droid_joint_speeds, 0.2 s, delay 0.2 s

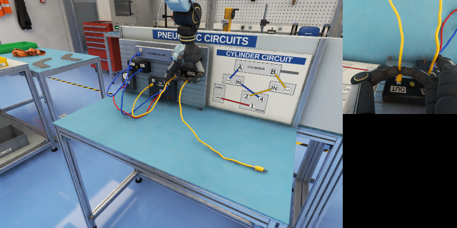R joints 34 59 16 78 -17 40 -103, 813 -334 956, 11 0 -99, 2 100 1, 1, tips 0 -14 156, 30 95 176, 0 11 159, -30 94 176. Torso joints 656. Base. Camera -15 -624 1268, 80 36 -48, 41 -91 -1

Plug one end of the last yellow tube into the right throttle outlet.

[0.02, -0.05, 0.00, 0.10, 0.00, -0.06, 0.00, 1.00, 0.000, 0.000, 0.000, 0.000, 0.000, 0.000, 0.000, 0.000, 0.000, 0.000, 0.000, 0.000, 0.000, 0.002, 0.000, 0.00]
